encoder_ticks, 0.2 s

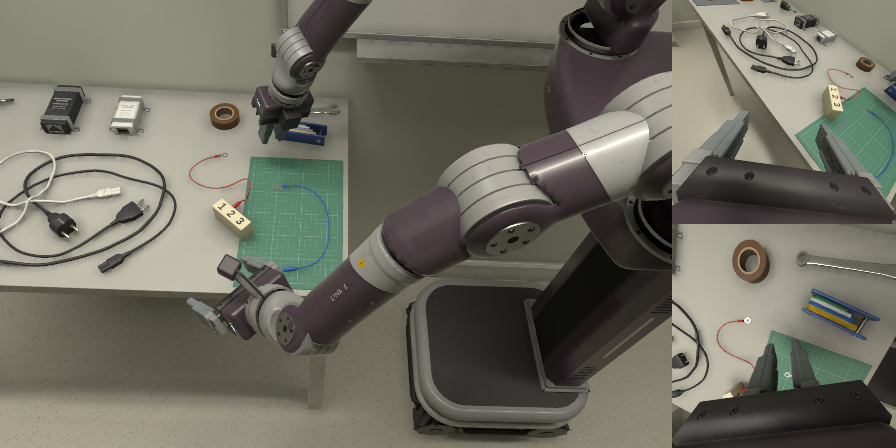R joints -8 72 -7 80 -26 22 -86, 608 -153 77, 26 -13 -96, -87 -46 -17, 22. L joints 15 62 36 49 -87 -43 -137, 653 189 95, 60 -55 -58, -67 -74 0, 94. Torso joints 770. Camera 513 578 834, -3 -57 -82, -100 -1 5
1961,2868,1970,2963,1748,2299,1073,22,2219,2749,2455,2603,1064,1554,491,94,770

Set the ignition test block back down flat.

1970,2868,1965,2962,1995,2299,980,22,2219,2749,2455,2603,1063,1554,491,94,770
